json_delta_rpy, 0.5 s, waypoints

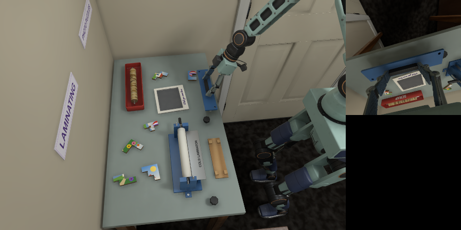R 475 -253 78, 41 1 -91, -3 100 0, 89. Base. Camera 654 510 925, -1 -58 -82, -100 4 -2

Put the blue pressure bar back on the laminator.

{"arm": {"position": {"x": 63.9, "y": 164.4, "z": 80.1}, "rotation": {"roll": -0.1, "pitch": 0.0, "yaw": 0.4}, "grip": 0.57}, "base": {"forward": 0.1, "left": -0.2, "turn_left": 0.0}}
